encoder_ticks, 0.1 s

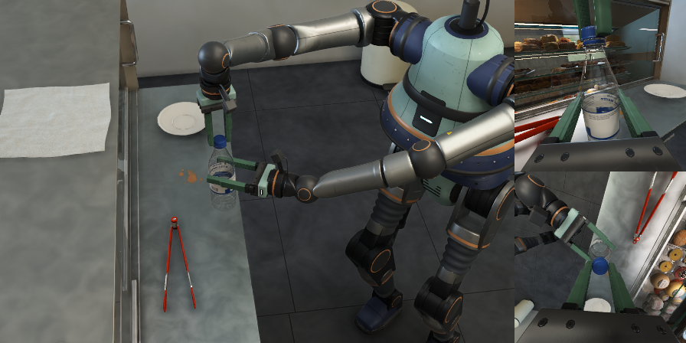R joints 92 24 -58 45 67 -115 132, 580 -275 217, -1 1 -100, 91 -42 -1, 30. L joints 72 -20 -115 31 -104 -25 20, 586 -285 113, 47 -88 0, -88 -47 0, 61. Torso joints 386. Camera 1425 743 1352, -50 -53 -69, -72 70 -1
3096,2320,1392,2565,2813,744,3552,30,2872,1817,740,2396,864,1760,2274,61,386

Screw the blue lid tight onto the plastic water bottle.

3090,2323,1392,2570,2808,752,3571,21,2863,1811,761,2389,881,1773,2237,58,386
